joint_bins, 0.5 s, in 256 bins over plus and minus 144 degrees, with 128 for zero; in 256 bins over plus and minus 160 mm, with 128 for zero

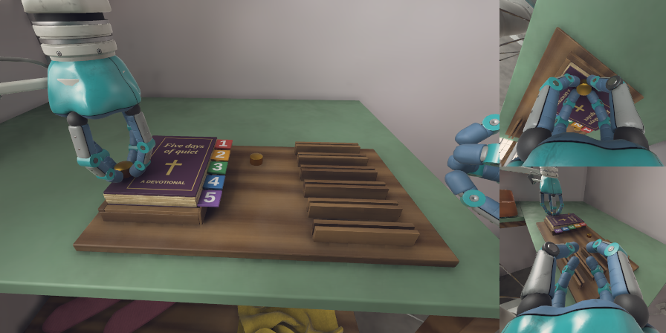R joints 22 69 -53 132 53 2 128, 364 -125 129, 43 89 -14, 68 -42 -59, 20, tips 0 -17 123, 17 0 123, 0 16 123, -17 0 123. L joints 75 63 -81 122 -97 77 166, 379 223 68, 0 -1 -100, -1 100 -1, 19, tips 0 17 124, 15 0 123, 0 -15 124, -18 0 124. Torso joints 402. Base. Head 12 34. Camera 164 18 233, 82 17 -55, 20 -98 0

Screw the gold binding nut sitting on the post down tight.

128 128 128 128 128 128 128 40 128 128 128 128 128 128 128 128 128 128 128 128 128 128 128 128 128 128 128 1 128 110 119 109 128 114 128 149 114 151 128 115 128 128 128 128 128 128
